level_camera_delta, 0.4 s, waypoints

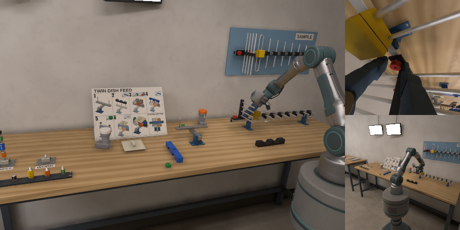R 506 531 1594, -54 82 18, -31 1 -95, 36. Base. Camera 631, 2 33 94, 100 -5 0

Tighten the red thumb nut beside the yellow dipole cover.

R515501506499396500500
